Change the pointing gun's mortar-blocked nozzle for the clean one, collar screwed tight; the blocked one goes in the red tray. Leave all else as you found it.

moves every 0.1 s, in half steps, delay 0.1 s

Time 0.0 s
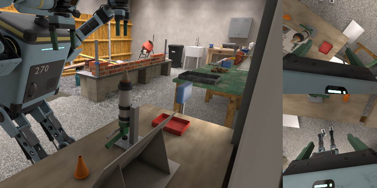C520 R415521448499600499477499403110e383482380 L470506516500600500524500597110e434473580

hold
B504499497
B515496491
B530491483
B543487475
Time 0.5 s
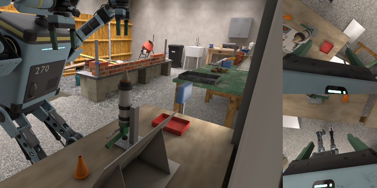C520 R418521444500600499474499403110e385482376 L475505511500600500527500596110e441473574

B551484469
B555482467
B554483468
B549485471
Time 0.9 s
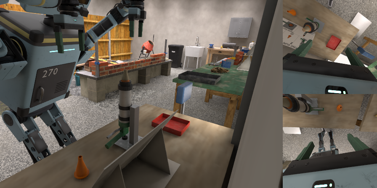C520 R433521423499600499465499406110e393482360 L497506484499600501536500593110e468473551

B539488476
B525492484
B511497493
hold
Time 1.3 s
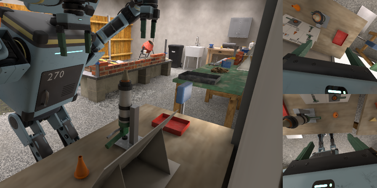C520 R441521411499600500460499408110e397482351 L507506469499600501541499591110e481473538

hold
hold
hold
hold
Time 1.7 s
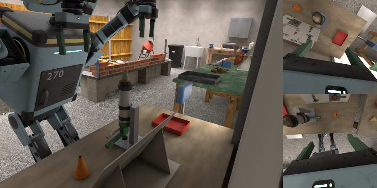C520 R440521413499600499460499408110e397482351 L506506470500600501540500591110e481473539

hold
hold
hold
hold
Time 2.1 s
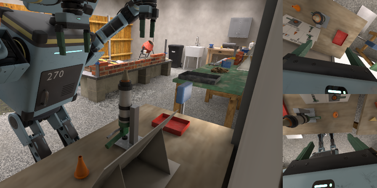C520 R440521413499600499460499408110e397482351 L506506470500600501540500591110e481473539

R505522489502496499460 L489516491500512500474
R509544482504492495460 L474534484500524500500
R514566471504490492460 L463552475500534500500
R517578464505486489460e479554463 L454564469500542500500
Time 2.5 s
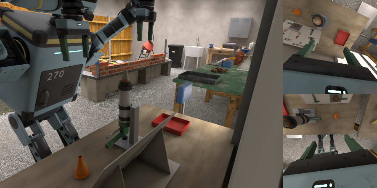C520 R442529409503600501465502406077e396488347 L501512467500600501554500584084e483476539

R517590461506484488473e473562461 L448574463500546500500
R519596460508484487500e468568461 L445578463500546500500
R518598459508482487500e463568465 L446576464498546501500
R515598458506482488500e458564468 L450570467498544501500
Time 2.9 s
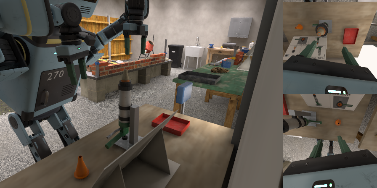C520 R445550401511599508478510403050e389502338 L489529459500600501580500560084e487481535

R511600460505480487500 L459554472500538500500
R509602460504480485500 L469542480500528500500
R506600459503480483500 L483522490498516501500
R501598463500478483500
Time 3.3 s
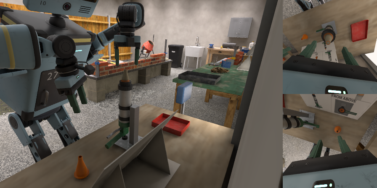C520 R447572392519597514494516401050e379517333 L483538455500600500591500542084e489484531

R490596468496474481500 L500500500500500500500
R476592473495472479500e438538495
R463578485490474478500 L500500500e496494501
R454566498487476478500
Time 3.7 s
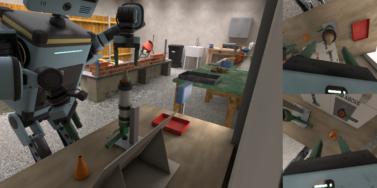C520 R443591386531594515516511402050e366525332 L483538455500600500591500542084e489484531

R463568506486478480500
R481576508489482484500
R500570507493490490500
R509554506498496497500
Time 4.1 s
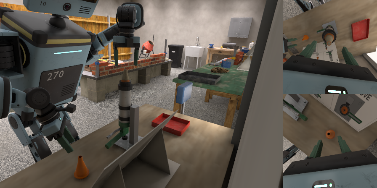C520 R438607388540591513529501404050e362532332 L483538455500600500591500542084e488484531

R509528503
hold
R500500500
hold
hold
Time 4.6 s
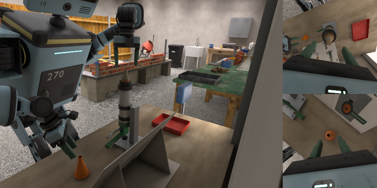C520 R439610389540591513530500404050e364534332 L483538455500600500591500542084e488484531

L500518500500504500488
L498540501500508500500
L496558501500510500500
L497564499500512500500
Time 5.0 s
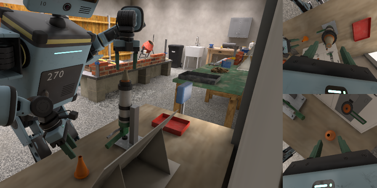C520 R439610389540591513530500404050e364534332 L482545455500600500593500537072e490487531

L497562499500514500500e512524496
L498554501500514500500
L497542499500512500500
L498534501500510500500
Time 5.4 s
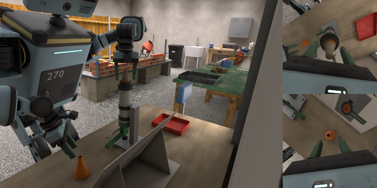C520 R439610389540591513530500404050e364533332 L482557455500600500596500528072e493493530

L498518501
L500506500
hold
hold
hold
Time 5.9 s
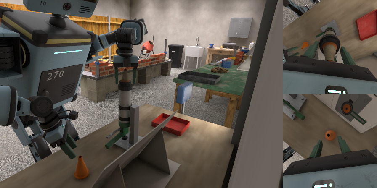C520 R439610389540591513530500404050e364533332 L482560455500600500597500526072e493494530

L500500500500500500473
hold
hold
hold
L500500500
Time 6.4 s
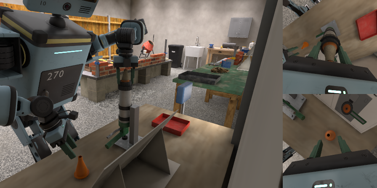C520 R439610389540591513530500404050e364533332 L481560455500600500597500526055e493494530

hold
L500500500500486500500
L502500499500458500500
L501500497500428500500e493484497
L501500497500402500500e488472496
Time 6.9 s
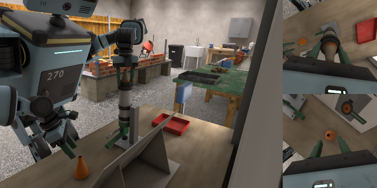C520 R439610389540591513530500404050e364534332 L481560455500600500585500552055e493492530

L502500499498390501500
L502500499498384501500e487472499
L502500499498382501500
L502500499498384501500e484470494
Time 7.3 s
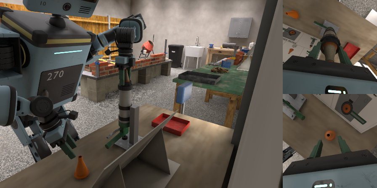C520 R439610389540591513530500404050e364533332 L481559455500600501517499599055e490486529

L502500499498386501500
L502500499498384501500e482470495
L502500499497384499500
L502500499499384498500e477466492
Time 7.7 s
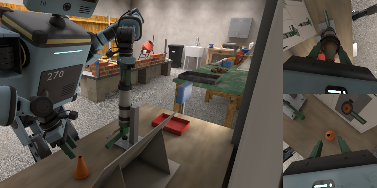C520 R439610389540591513530500404050e364533332 L481559455499600501436499577055e486480527

L502500499499384498500
L502500499499384498500e472462488
L500500500499384498500
L500500500500384500500e466460482
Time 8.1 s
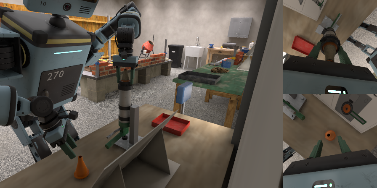C520 R439610389540591513530500404050e364533332 L481559455499600500400499501055e480472524

L500500500500386500500
L500500500500386500500e461462479
L500500500500384500500
L500500500500384500500
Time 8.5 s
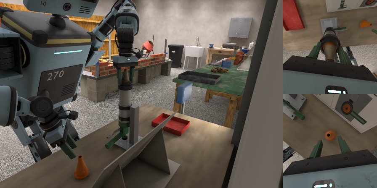C520 R439610389540591513530500404050e364534332 L482559455500600500434500425055e472464520

L499500498500384500500
L499500498500384500500e469478480
L499500498500384500500e487490492
L499500498498386501500e497498499
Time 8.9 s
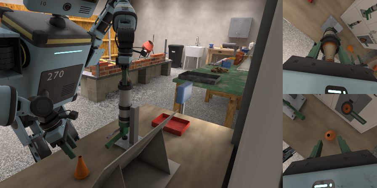C520 R439610389540591513530500404050e364534332 L482559455500600500516500401055e466460516

L499500498498386501500e501500502
L499500498498384501500e502502503
L499500498498394501500e504502502
L501500497497414499500e502502503
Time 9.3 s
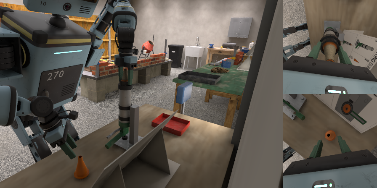C520 R439610389540591513530500404050e364534332 L482559455500600501584501445055e466460516

L501500497497444499500e502502503
L501500497497474499500
hold
hold
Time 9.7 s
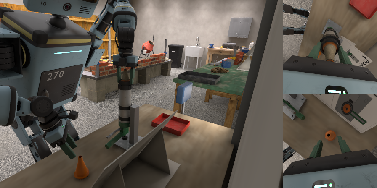C520 R439610389540591513530500404050e364534332 L482559455500600501595501469055e466460516

L501502497499502498517e508504504
L502504499499506498500e517510510
L500504500500530500500e537526525
L499502503500558500500e561550543
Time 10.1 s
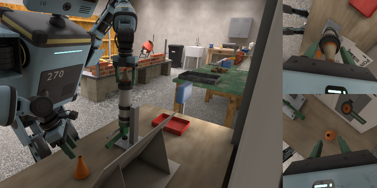C520 R439610389540591513530500404050e364534332 L481559455500600501592500460072e470463518

L501500502498588501500e586582554
L501500502500608500500e591604551
L504500499499614498500
L502502499500618500500
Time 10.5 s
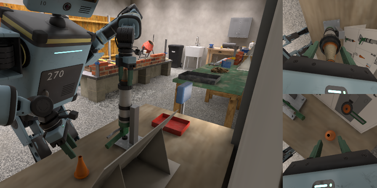C520 R439610389540591513530500404050e364534332 L482560455500600500541500409072e487480528

L497498499502620499500
L498500501502620499500
L500502500500618500500
L500502500500618500500
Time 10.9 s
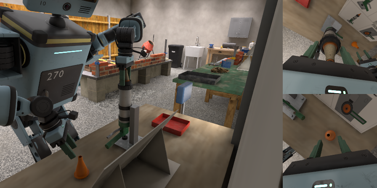C520 R439610389540591513530500404050e364533332 L482559455500600500454500411072e491488529

L500500500500618500500e512524506
L500500500500618500500
L500500500500620500500
L500502500500618500500e509524503
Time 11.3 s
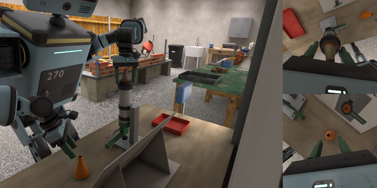C520 R439610389540591513530500404050e364533332 L482559455500600500402500480072e494494530

L500500500499618498500
L500500500499618498500
L500500500500620500500e507522500
L500500500500618500500
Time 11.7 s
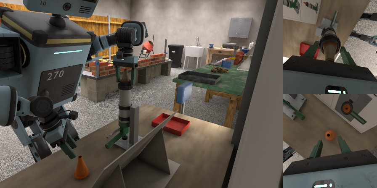C520 R439610389540591513530500404050e364534332 L482559455500600500422500563072e495499531

L500500500502620499500
L500500500502616499500e506516501
L500502500500598500500
L500500500500576500500
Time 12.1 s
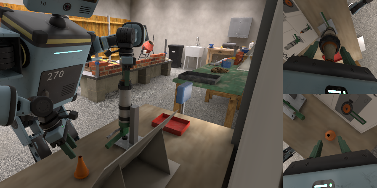C520 R439610389540591513530500404050e364533332 L482559455500600500494500600072e496503530

L500502500500542500500
L500500500
hold
hold
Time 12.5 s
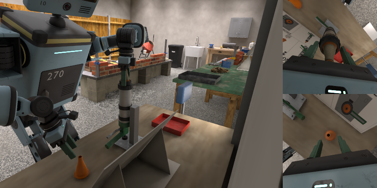C520 R439610389540591513530500404050e364533332 L482559455500600500513500599072e497504530

L500500500500500500473
hold
hold
hold
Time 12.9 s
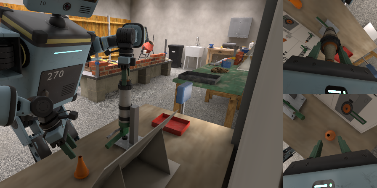C520 R439610389540591513530501404050e364533332 L482559455500600500513500599055e497504530

L499500503500484500500
L499500503500456500500
L499500503500426500500e494480502
L499500503501400502500
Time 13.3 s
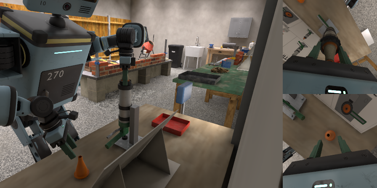C520 R439610389540591513530501404050e364533332 L482559455500600500483500599055e496503530

L501500502501386502500
L501500502501382502500e493476500
L501500502501378502500
L500500500501378502500
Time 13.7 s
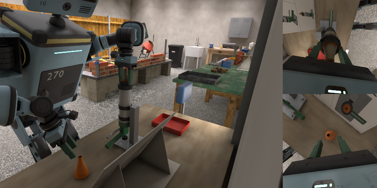C520 R439610389540591513530500404050e364533332 L482559455500600500414500551055e495498530

L500500500501380502500
L500500500499380503500e490474500
L501500502499380503500
L501500502499380503500
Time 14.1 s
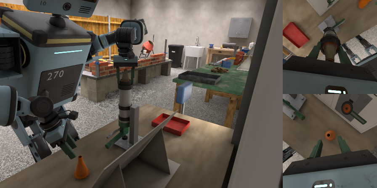C520 R439610389540591513530501404050e364534332 L481559455500600500406500465055e493493530

L501498502499382503500e488474496
L503498501498380501500
L503498501498380501500
L503498501498380501500e486472497
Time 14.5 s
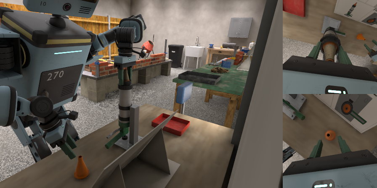C520 R439610389540591513530501404050e364534332 L481559455500600501468501405055e490487529

L503498501498380501500
L503498501498380501500e481466496
L503498501497380499500
L503496501499380498500
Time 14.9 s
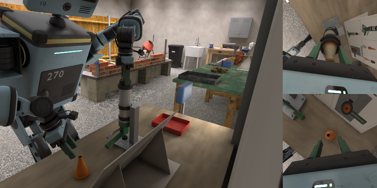C520 R439610389540591513530501404050e364534332 L481559455499600501554501416055e486480528

L501494502499392498500
L501492502499412498500
L501490502499440498500
L501490502499474498500
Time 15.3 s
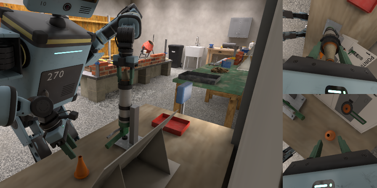C520 R439610389540591513530501404050e364534332 L481559455499600500594501466055e483475526

L501490502499494498500
hold
hold
L501494502499502498518
L503498501499506498500
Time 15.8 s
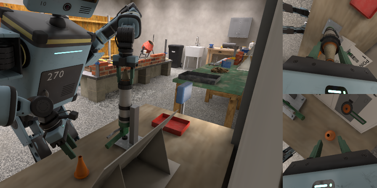C520 R439610389540591513530501404050e364534332 L481559455499600500595501469055e483475526

L503500501499530498500e502502503
L500502500500558500500
L499502498502588499500
L500500500502608499500
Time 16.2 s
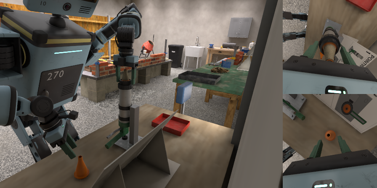C520 R439610389540591513530500404050e364534332 L482559455500600500581500442073e485478527

L500500500500616500500
L500500500500620500500
L500500500499618498500e515528504
L500500500499620498500
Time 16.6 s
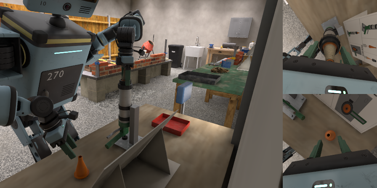C520 R439610389540591513530500404050e364534332 L482559455500600500508500400073e489485529

L500500500500620500500
L500502500502620499500e514528503
L500500500502618499500
L500500500500620500500
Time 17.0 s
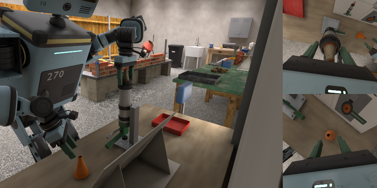C520 R439610389540591513530500404050e364533332 L482559455500600500427500431073e492491530

L500500500500618500500e509522503
L500500500499618498500
L498500501499620498500
L500502500500620500500e508524502
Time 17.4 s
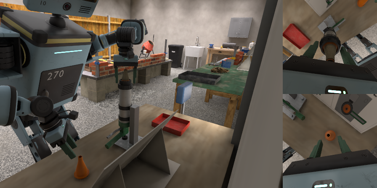C520 R439610389540591513530500404050e364533332 L482559455500600500401500512073e495497530

L500500500502620499500
L500500500500620500500
L500500500500620500500e506518501
L500500500500616500500
